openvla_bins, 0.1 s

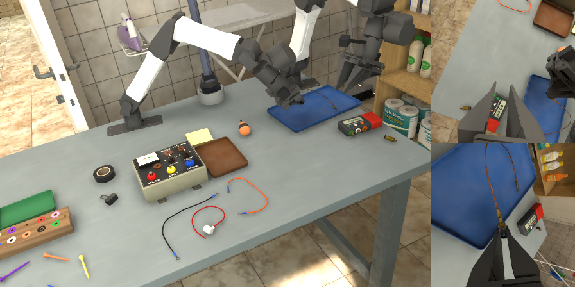R 266 -135 1215, 73 56 39, 68 -60 -41, 11. L 337 -151 1038, -28 90 32, -55 -43 72, 24. Camera 1515, -14 -81 -57

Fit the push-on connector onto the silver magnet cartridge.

131 136 133 127 120 138 4 128 128 128 128 128 128 83
